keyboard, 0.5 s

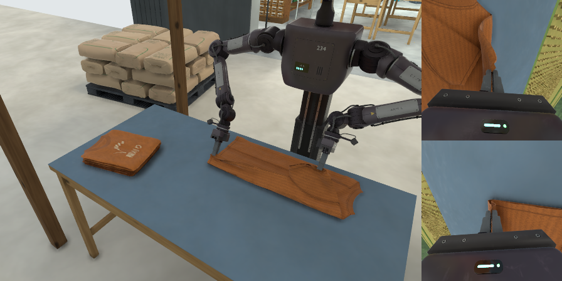R 10 906 1196, -31 83 -46, 48 55 68, 2. L 453 804 957, -32 83 -45, -48 -55 -68, 3. Base. Camera 962, -1 57 82, 100 1 0

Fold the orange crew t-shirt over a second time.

R> d4 f2 w6 k3 j1 x1 L> d14 f10 w19 k2 j2 x3
